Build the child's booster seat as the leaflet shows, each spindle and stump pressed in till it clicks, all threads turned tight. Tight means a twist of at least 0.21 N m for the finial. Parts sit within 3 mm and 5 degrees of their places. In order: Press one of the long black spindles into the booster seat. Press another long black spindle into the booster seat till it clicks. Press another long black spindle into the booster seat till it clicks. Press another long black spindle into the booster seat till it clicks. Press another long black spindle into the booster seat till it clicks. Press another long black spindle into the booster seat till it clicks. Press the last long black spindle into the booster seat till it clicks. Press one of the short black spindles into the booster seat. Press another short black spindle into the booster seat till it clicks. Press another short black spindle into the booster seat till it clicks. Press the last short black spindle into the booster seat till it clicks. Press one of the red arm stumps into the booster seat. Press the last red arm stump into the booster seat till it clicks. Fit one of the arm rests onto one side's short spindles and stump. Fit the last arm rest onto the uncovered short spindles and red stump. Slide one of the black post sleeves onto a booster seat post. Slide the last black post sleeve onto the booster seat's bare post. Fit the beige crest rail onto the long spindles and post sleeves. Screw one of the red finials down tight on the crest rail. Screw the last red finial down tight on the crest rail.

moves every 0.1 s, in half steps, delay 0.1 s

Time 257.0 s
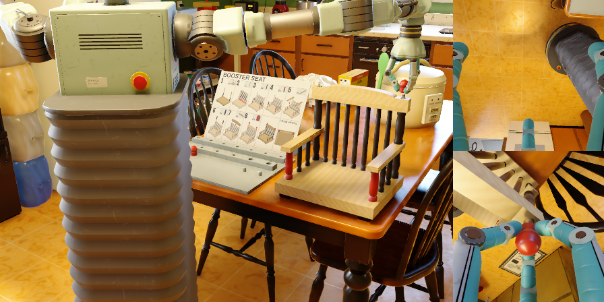C521 R623594607500600500590500456019t500483645i515508645m484509645e569535561 L364564685500600500600500497142t500582647i571459647m429459647e315518635

R497508497
R497510497
R495512497
R495510497
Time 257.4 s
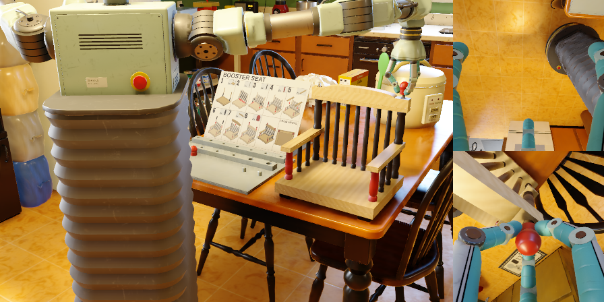C521 R623596607500600500590500456019t500483645i515508645m484509645e569536561 L364564685500600500600500497142t500582647i571459647m429459647e315518635

R495506497
hold
hold
Rt500518491
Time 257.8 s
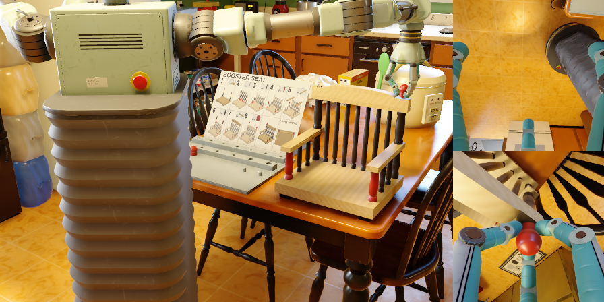C521 R623597607500600500590500456019t500483645i515509645m485509645e569536561 L364564685500600500600500497142t500582647i571459647m429459647e315518635

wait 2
R495498497500548500500
R495498497500598500500
R496498495500638500500t500517491i477487485m522486485
R495498497500652500500e502514506
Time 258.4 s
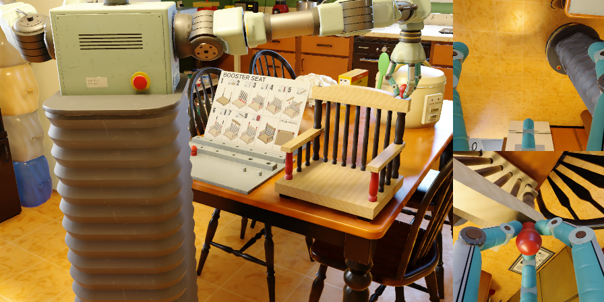C521 R623597607500600500572500431019t500483645i516508645m485510645e569536561 L364564685500600500600500497142t500582647i571459647m429459647e315518635

R495498497500654500500i477488486m520486486
R495498497500656500500
R495498497500656500500
R495498497500656500500
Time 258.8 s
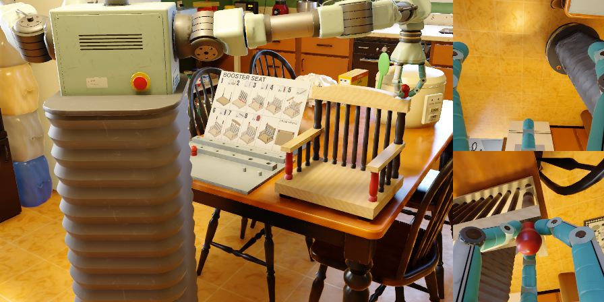C521 R623597607500600500494500400019t500483645i516508645m485510645e569538561 L364564685500600500600500497142t500582647i571459647m429459647e315518635

R495498497500656500500
R495498497502656499500
R495498497500654500500i476489485m520486486e500512503
R495498497500654500500
